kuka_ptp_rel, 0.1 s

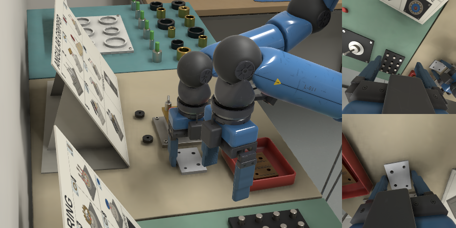R joints -21 21 64 0 -85 -69, 523 -42 13, 0 0 -100, 100 1 0, 68. L joints 0 18 95 0 -114 14, 534 217 163, 0 0 -100, 24 -97 0, 94. Torso joints 803. Base. Camera 819 961 770, -20 -83 -52, -98 22 4

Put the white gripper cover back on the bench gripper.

R: PTP_REL {A1 0.00, A2 -0.01, A3 0.04, A4 0.00, A5 -0.08, A6 0.00}
R: GRIP(27.8)
